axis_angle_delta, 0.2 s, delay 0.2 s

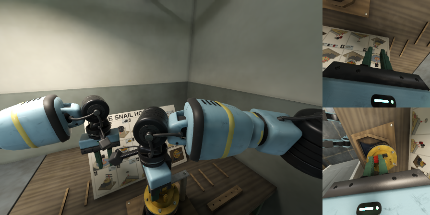R 440 22 135, 0 1 -100, 92 39 0, 14. L 537 198 139, -1 1 -100, -39 92 1, 23. Base. Camera 220 0 466, 94 0 -34, 0 -100 0

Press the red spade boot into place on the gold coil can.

right position: -0.1 -0.1 0.2; rotation: -1.00 0.00 0.00 0.5; gripper: 2.9
left position: 0.0 0.0 0.0
base: 0.0 0.0 0.0
